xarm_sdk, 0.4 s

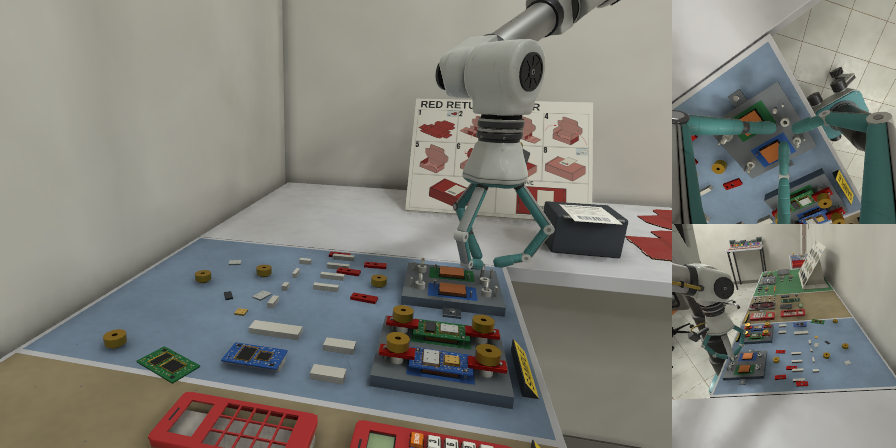R 228 -333 26, -1 0 -100, -47 88 1, 24, tips 0 -18 168, 16 9 167, -16 9 167. Base. Camera 308 315 298, 21 -93 -30, -97 -22 2
arm.set_servo_cartesian([227.7, -332.9, 25.6, 179.7, -0.3, -151.6])
arm.set_gripper_position(115)
arm.move_thumb(0.0, -18.2, 167.6)
arm.move_index(15.7, 9.0, 167.3)
arm.move_middle(-15.9, 9.0, 167.2)
base.move(0.0, 0.0, 0.0)

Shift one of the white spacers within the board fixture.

arm.set_servo_cartesian([227.7, -333.2, 17.5, 179.8, -0.2, -151.6])
arm.set_gripper_position(114)
arm.move_index(15.9, 9.2, 167.4)
arm.move_middle(-16.1, 9.2, 167.3)
